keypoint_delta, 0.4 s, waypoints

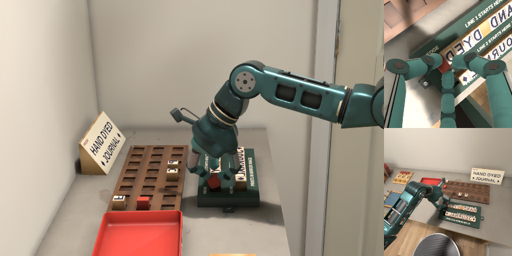R 31 532 1077, -1 90 44, 90 -18 41, 18, tips 0 -18 152, 14 8 151, -15 9 151. Camera 601, -1 37 93, 100 3 0

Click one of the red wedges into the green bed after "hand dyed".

R522502499467490504460501500t500502499i500500500m502498498
